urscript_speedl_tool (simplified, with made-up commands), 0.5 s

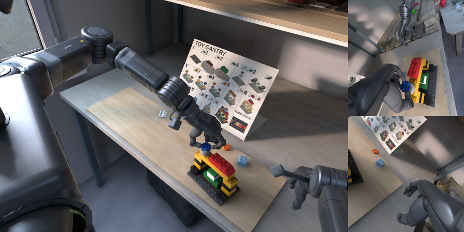R 346 616 398, 0 100 0, 38 0 92, 54, tips 14 12 124, 23 80 125, 6 81 125, -10 40 66, -21 39 59. L 103 574 542, 2 100 1, -99 1 16, 16, tips 17 -25 107, 18 -67 108, 6 -44 69, -10 -41 62, -21 -40 55. Base. Camera 705, 0 63 78, 100 0 0

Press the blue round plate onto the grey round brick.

right: speedl(in_tool([0.000, 0.000, 0.000, 0.00, 0.00, 0.00]), a=5)
right: rq_move(113)
right: set_thumb([0.000, 0.000, 0.000])
right: set_index([0.000, 0.000, 0.000])
right: set_middle([0.000, 0.000, 0.000])
right: set_ring([0.000, 0.000, 0.000])
right: set_little([0.000, 0.000, 0.000])
left: speedl(in_tool([-0.001, 0.000, 0.008, 0.00, 0.00, 0.00]), a=5)
left: rq_move(207)
left: set_thumb([-0.001, 0.006, 0.002])
left: set_index([-0.001, -0.008, 0.002])
left: set_middle([0.000, 0.000, 0.000])
left: set_ring([0.000, 0.000, 0.000])
left: set_little([0.000, 0.000, 0.000])
set_base([0.000, 0.000, 0.000])
